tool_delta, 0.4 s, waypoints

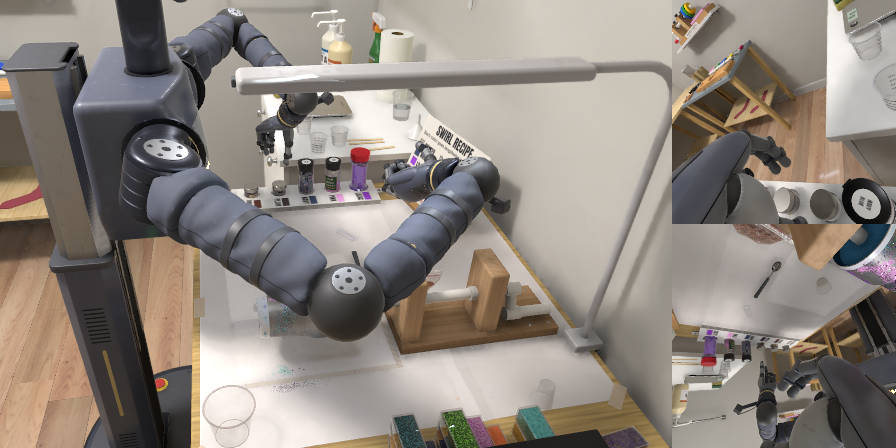R 150 489 948, -14 -12 98, -60 80 1, 56, tips 15 12 124, 23 82 125, 6 82 125, -10 40 66, -21 39 60. L -132 682 1336, -5 100 1, 69 4 -72, 56, tips 15 -11 125, 24 -82 126, 6 -82 125, -10 -40 66, -21 -39 60. Base. Camera 811, 2 56 83, 100 -3 0

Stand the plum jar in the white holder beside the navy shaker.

R500500500500500500501t500499500i500500500m500500500r500500500l500500500 L500500491500500500499t500500500i500500500m500500500r500500500l500500500 B500500500
